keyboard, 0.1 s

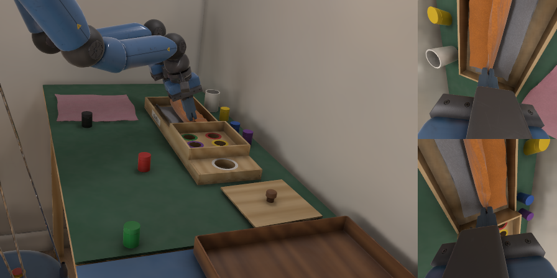R -1 504 1343, 32 94 12, 88 -34 34, 3. L -72 503 1530, 32 94 12, -88 34 -33, 3. Base. Camera 563, 4 39 92, 99 -11 0

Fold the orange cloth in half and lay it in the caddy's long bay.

R> a4 f4 s2 z3 L> a4 f4 s1 z3
